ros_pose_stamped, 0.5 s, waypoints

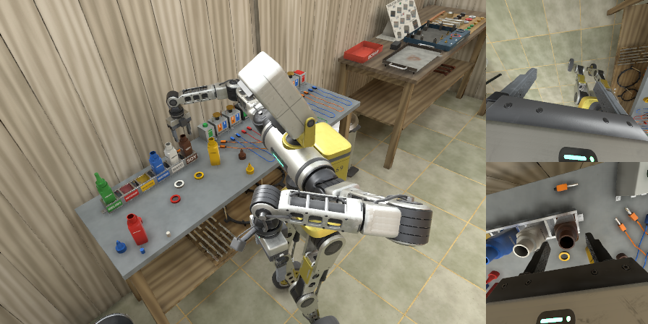R 333 -611 159, 0 -1 -100, -93 -36 0, 68. L 303 316 360, 0 0 -100, 0 -100 0, 110. Base. Camera 487 751 1095, -24 -72 -65, -92 39 -9
right_pose: {position: {x: 0.3334, y: -0.6112, z: 0.1590}, orientation: {x: 0.825, y: -0.565, z: 0.001, w: 0.004}}
right_gripper: {position: 0.0684}
left_pose: {position: {x: 0.3026, y: 0.3164, z: 0.3602}, orientation: {x: -1.000, y: 0.000, z: 0.000, w: 0.000}}
left_gripper: {position: 0.1100}
base: {forward: 0.0000, left: 0.0000, turn_left: 0.000}

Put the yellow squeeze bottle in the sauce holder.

right_pose: {position: {x: 0.2558, y: -0.5535, z: 0.2015}, orientation: {x: 0.955, y: -0.297, z: -0.002, w: 0.002}}
left_pose: {position: {x: 0.3025, y: 0.3165, z: 0.3602}, orientation: {x: -1.000, y: 0.000, z: 0.000, w: 0.000}}
